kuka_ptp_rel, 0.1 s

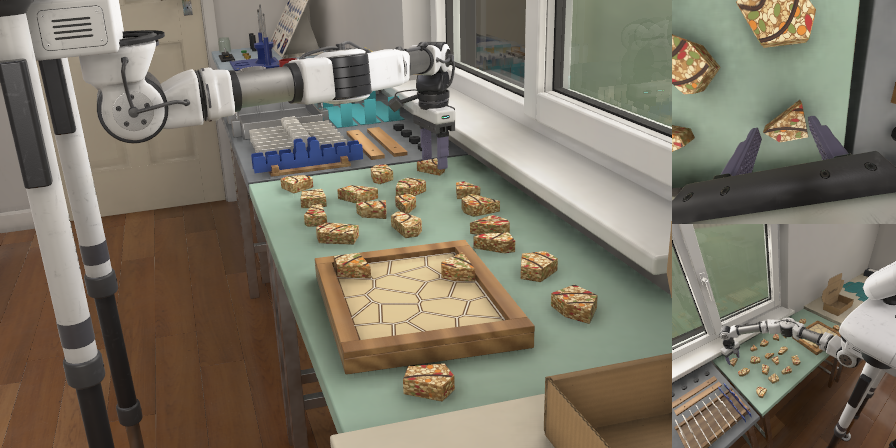R joints -4 90 -98 49 95 -84 44, 845 319 31, 0 0 -100, -14 99 0, 66. Torso joints 570. Base. Camera 320 -1262 542, 17 92 -37, 98 -21 -7

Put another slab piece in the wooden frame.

PTP_REL {A1 -0.11, A2 -0.23, A3 -0.03, A4 -0.27, A5 -0.12, A6 0.09, A7 -0.13}
GRIP(63.0)
